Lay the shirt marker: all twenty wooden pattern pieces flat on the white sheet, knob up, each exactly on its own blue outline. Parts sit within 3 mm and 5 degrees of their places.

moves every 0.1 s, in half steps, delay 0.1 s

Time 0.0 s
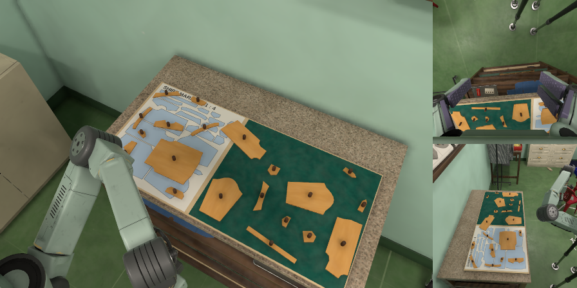C557 R473700283500600500419500559120e428667357

hold
B505499500
B516498500
B531496500
B545494500
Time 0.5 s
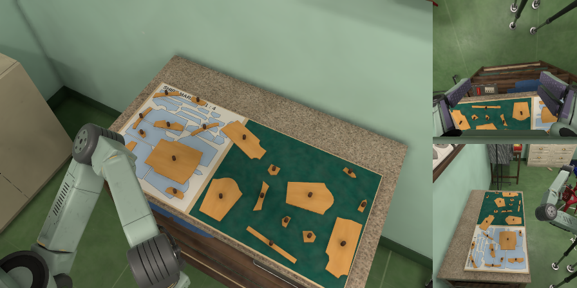C557 R476700286500600500419500559120e430667359

B553492499
B555492499
B553493500
B545494500
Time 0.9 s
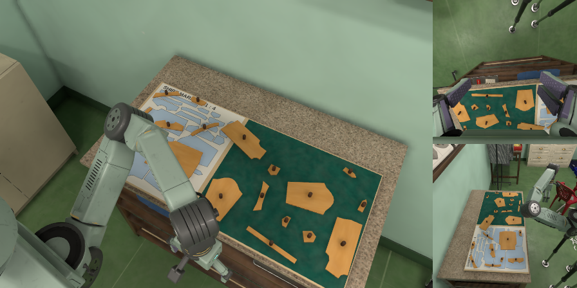C557 R492700303500600500419500559120e445667374

B532495500
B516497500
hold
hold
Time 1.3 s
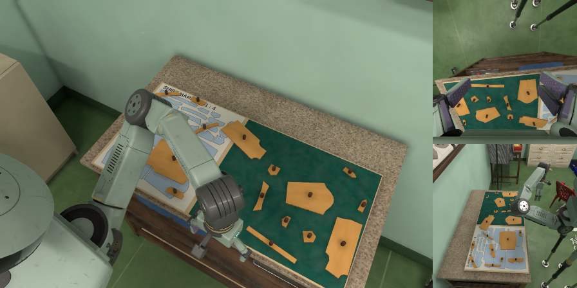C557 R501700312500600500419500559120e456667385

hold
hold
hold
hold
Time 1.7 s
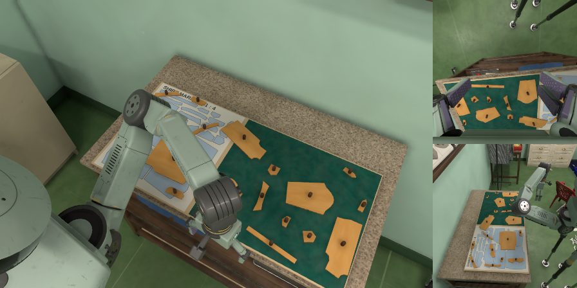C557 R500700311500600500419500559120e455667385

R500500500500500500460
R505504502500494500460
R516510505500486500460
R538522512500470500460
R559536520500450500460
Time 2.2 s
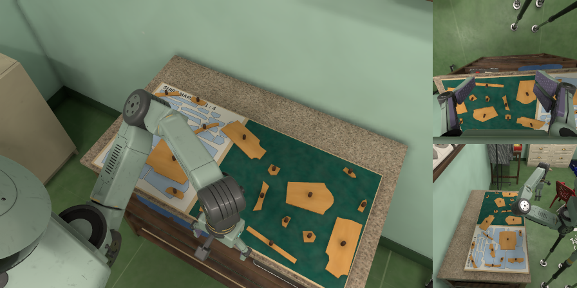C557 R503702312500600500415500552104e455667385

R578548526500434500460e522512495
R591554530500424500460e536522495
R594556531499422498460e539524494
R596556530501420497460e544534494
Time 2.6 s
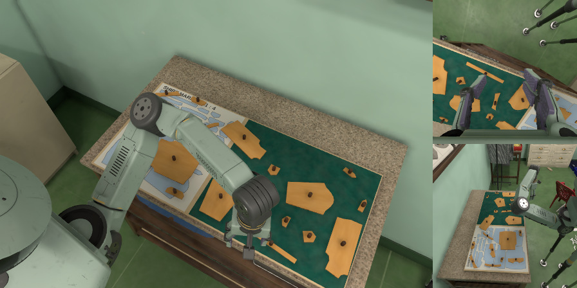C557 R520712318499600500400499505068e460668383

R594558531501418497465e546530488
R597560532501418497500
R597558532501420497500
R595556528501420497500
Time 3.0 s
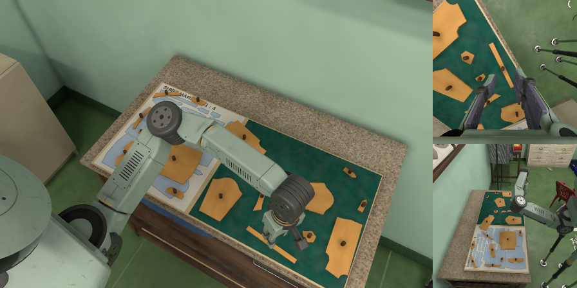C557 R541725324499600500415499447032e469674380

R592556528501422497500
R586552528501428497500
R570542523501442497500
R547528514501460497500
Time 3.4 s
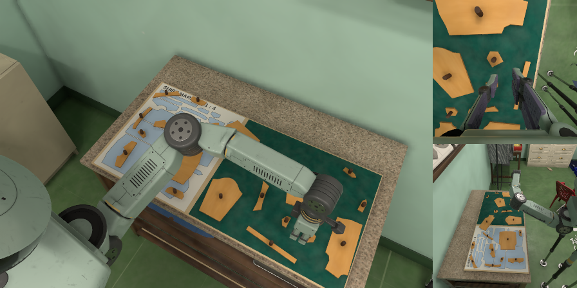C557 R560736331499600500456499410028e480678374

R526514507501478497500
hold
hold
R499500498
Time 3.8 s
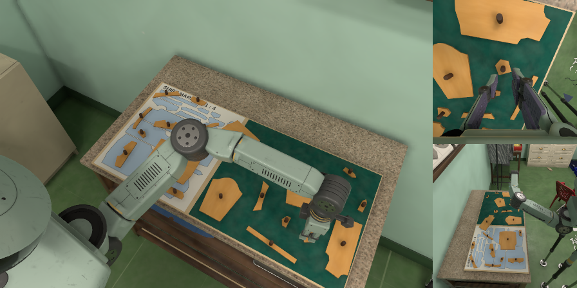C557 R565739332500600500469500405028e483680371

R500500500500500500500
hold
R500502500
R502506499
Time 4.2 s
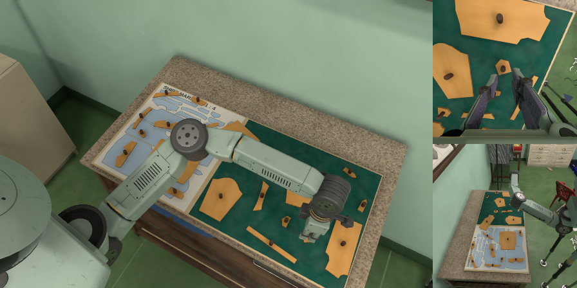C557 R565739332500600500469500405028e483680371

R505508502
R506510504
R506512504
R505516502
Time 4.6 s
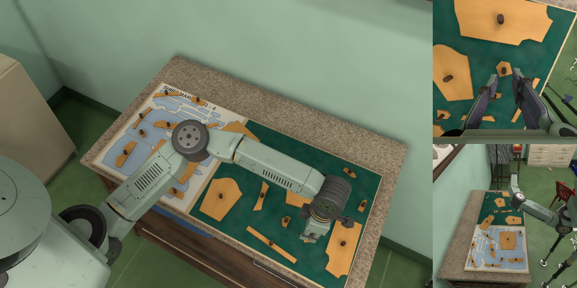C557 R566741332500600500469500405028e484680371

R502522499
R500524500
R498524501
R500516500
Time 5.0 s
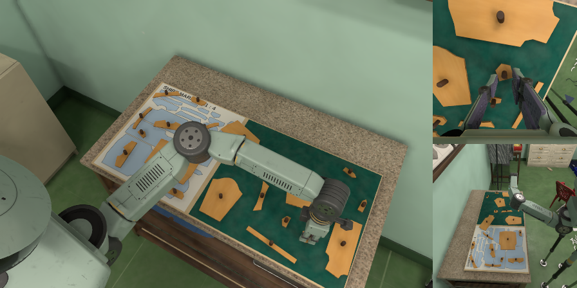C557 R566746332500600500469500405028e485683371

R500510500500500500472
R500504500
hold
hold
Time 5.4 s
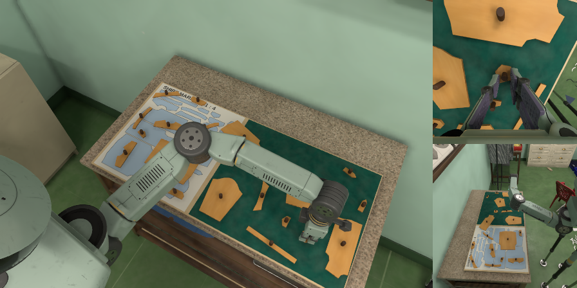C557 R566747332500600500469500405017e485684371

hold
hold
hold
R500492500
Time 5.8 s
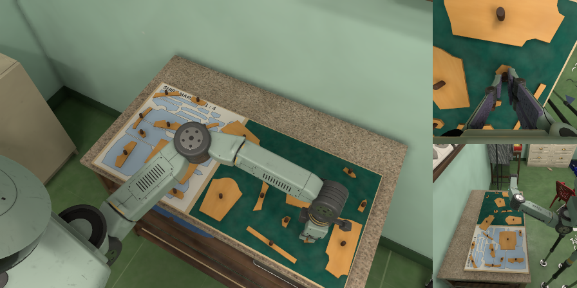C557 R566747332500600500469500405011e485684371

R500482500
R500468500
R497458504
R485456519500502500500
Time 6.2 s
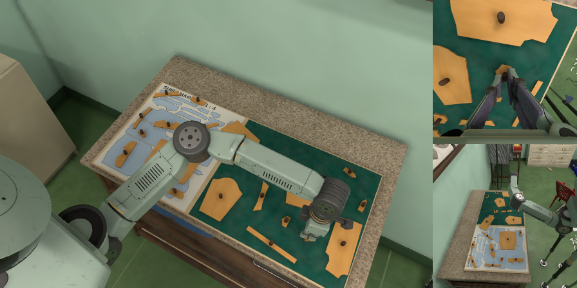C557 R566743332500600500469500405011e484682371

R472464539500506500500
R453476562500510500500
R438488581498512501500
R429496594498514501500
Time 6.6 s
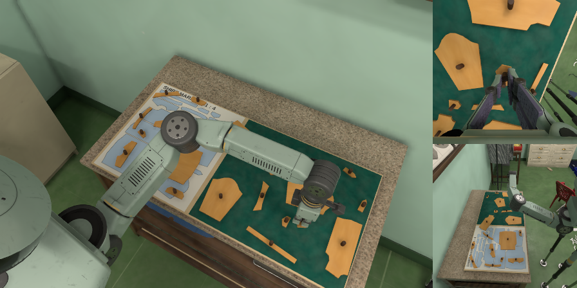C557 R558736343501600500464501407011e477678376

R429500594499516503500
R427502595501516502500
R427500595501514502500
R427500595501514502500
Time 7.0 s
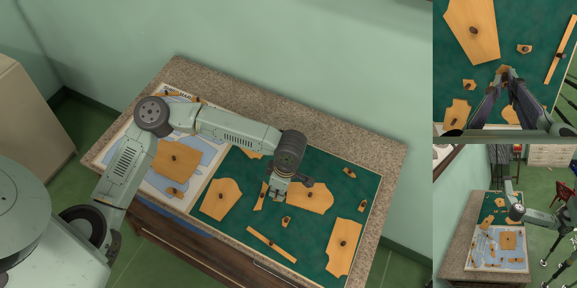C557 R543736364501600500454500411011e458678389

R426500598500516500500
R426502598500516500500
R426500598499516503500
R427500595501514502500
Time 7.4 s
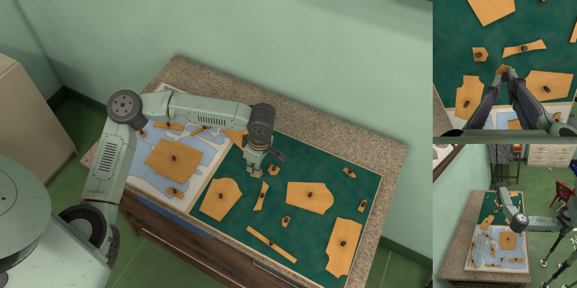C557 R527736385501600500443500418011e439680396

R426500598501514502500
R428502597500516500500
R429504594500516500500
R430508589501514502500
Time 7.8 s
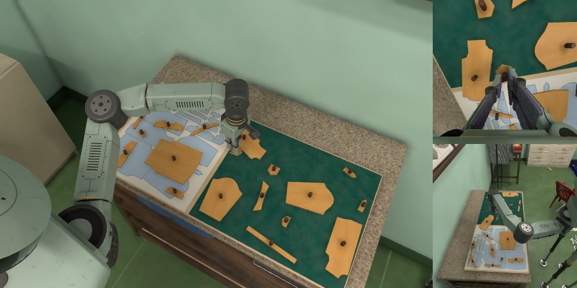C557 R511736406501600499434500425011e423683399

R438510581501512502500
R455512558501508502500
R474514533502506499500
R489512514
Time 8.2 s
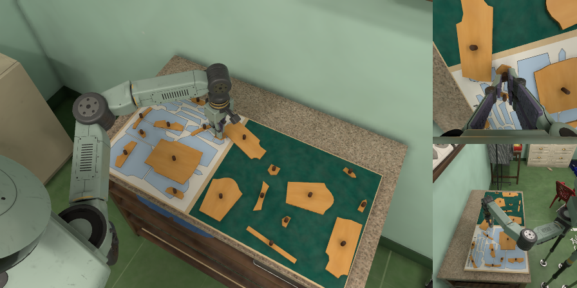C557 R500738421500600499428499430011e413686399

R497508504
R500504500
hold
hold
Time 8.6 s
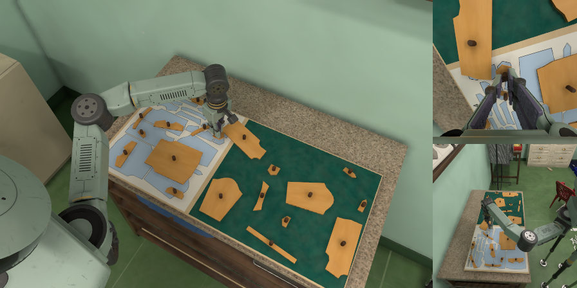C557 R499740423500600500428500431011e412687399

R500510500
R500522500500498500500
R500530500
R500530500
R500524500
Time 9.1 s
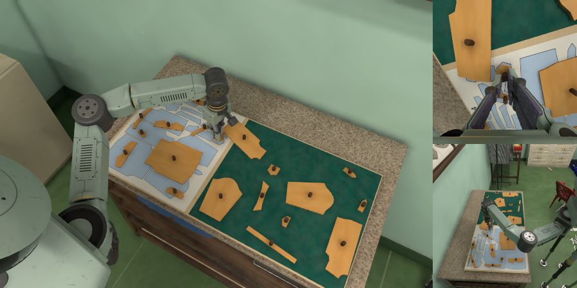C557 R499744423500600500428500430011e411689400

R500518500
R500510500
R500504500500500500517
hold
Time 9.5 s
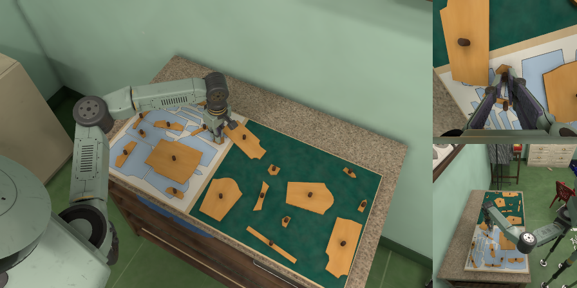C557 R499747422500600500428500430011e411690400

hold
hold
hold
hold
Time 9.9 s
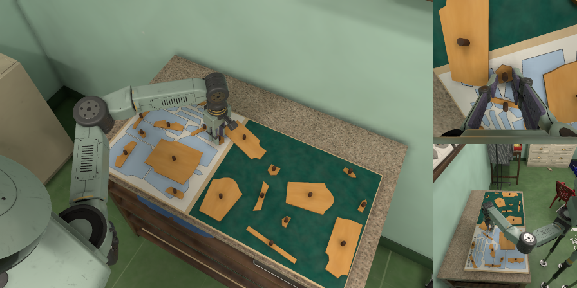C557 R499748423500600500428500430028e411691400

hold
R500492500
R498482501
R496474504500498500500
R489468510500496500500
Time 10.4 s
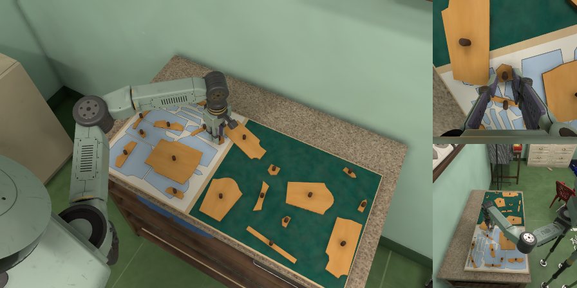C557 R499746423500600500428500430028e411690400

R470472529498490501500
R448480548498486501500
R444492553500484500500
R453502544500486500500
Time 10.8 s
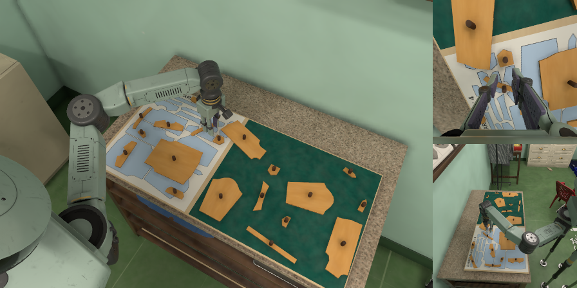C557 R492740429500600499433499426028e408687399

R472510525501492502500
R488510511
hold
hold
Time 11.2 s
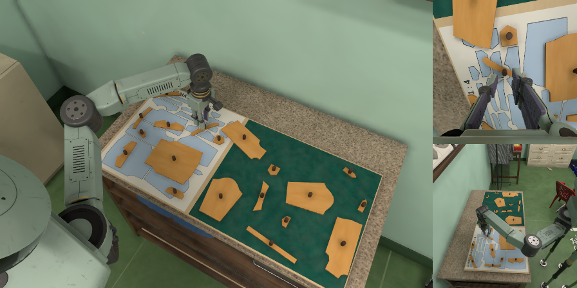C557 R485741435500600500438499421028e404688398

hold
R501512502
R500522500
R500526500
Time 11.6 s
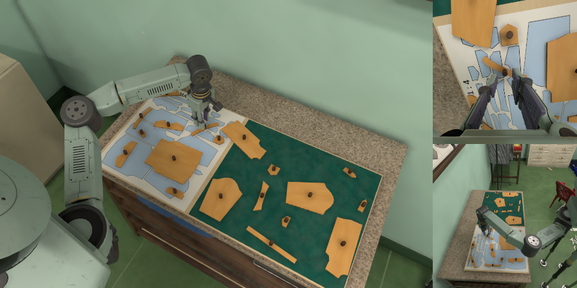C557 R485743435499600500438500421028e404688398

R498524501
R500518500
R500510500499498498472
R500504500
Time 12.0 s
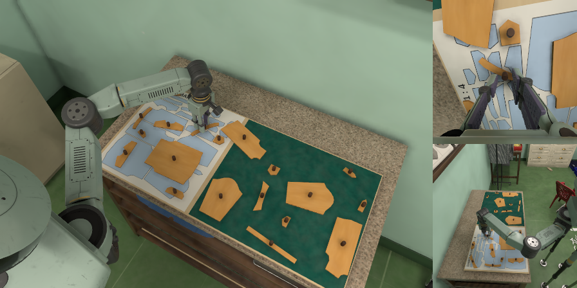C557 R485748435500600500439499421028e403691399

R500502500500500500500
R500500500
hold
hold
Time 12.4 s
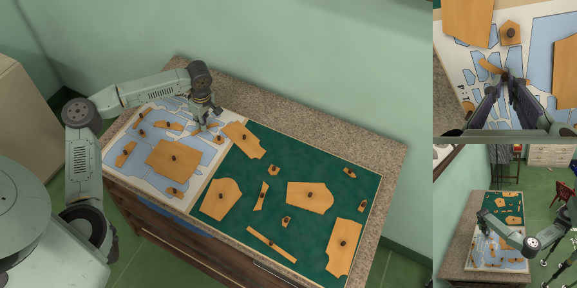C557 R485748435500600500439499421011e403691399

R500498500
R500492500
R500484500
R500474500
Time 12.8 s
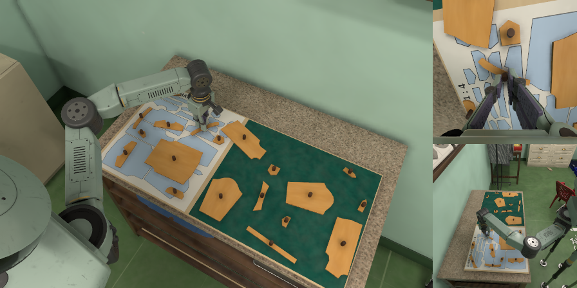C557 R485747435500600500439499421011e403691399

R499464503500504500500
R494462514500520500500
R488468529500540500500
R479482547500564500500
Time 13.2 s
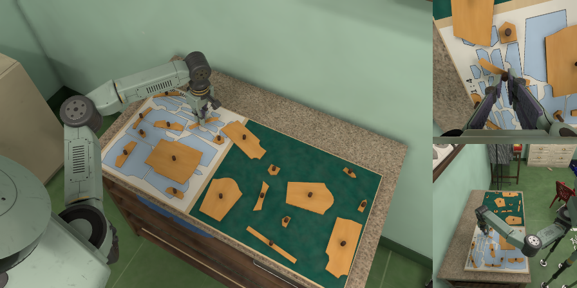C557 R484740438500600500431500428011e404688398

R473492558500584500500
R472502564500590500500
R472506561502586499500
R480508544502562499500
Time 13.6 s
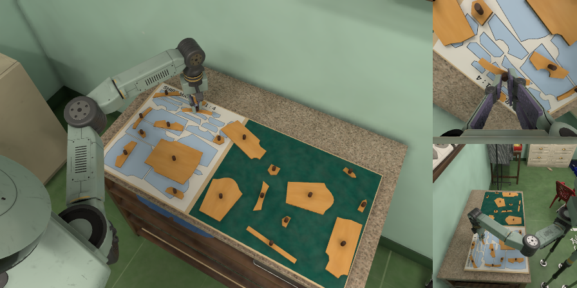C557 R479738450500600499402500480011e406690399

R487508527503540501500
R495508512503520501500
R499506503
hold
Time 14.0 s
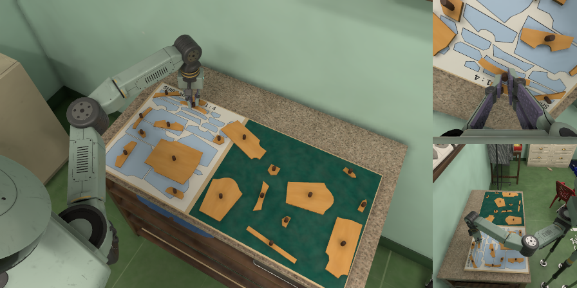C557 R477740455500600500400500506011e407692400

hold
hold
R500510500
R500522500
R500530500
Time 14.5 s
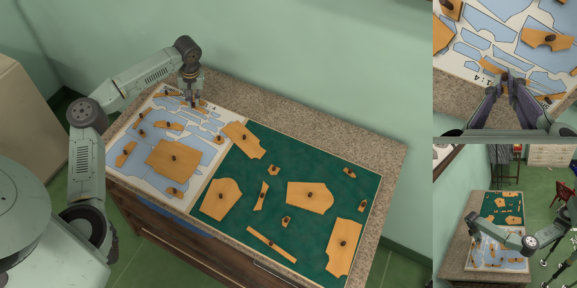C557 R477741455500600500400500506011e406692400

R500530500500502500500
R500524500
R500518500
R500510500
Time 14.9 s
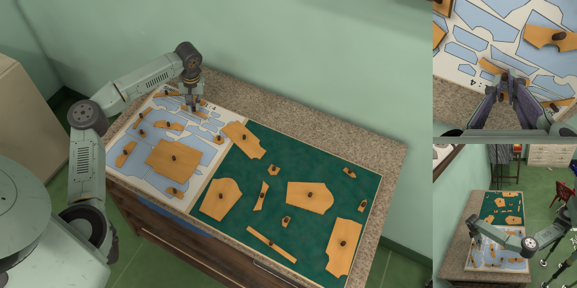C557 R477747455500600500400500507011e406695400

R500504500500500500517
hold
hold
hold
